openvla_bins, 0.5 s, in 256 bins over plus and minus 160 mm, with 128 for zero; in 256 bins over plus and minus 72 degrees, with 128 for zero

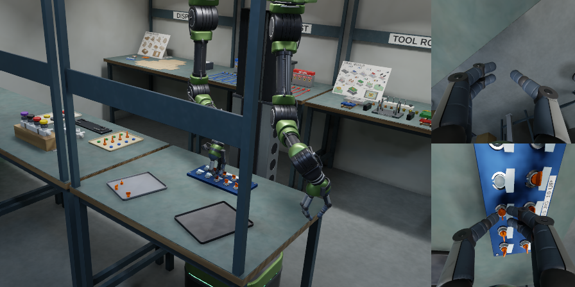R 6 139 1952, 2 89 45, 59 -38 72, 12, tips 0 -15 146, 12 14 146, -12 14 147. L 372 268 1570, -4 93 37, 98 -3 20, 24, tips 0 21 145, 12 -20 147, -12 -20 146. Base. Camera 1727, 4 -93 -37

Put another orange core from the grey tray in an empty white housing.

56 114 113 128 143 134 25 128 128 128 128 128 128 128 128 128 128 128 128 128 128 128 48 128 128 128 128 128 128 128 128 128 128 128 128
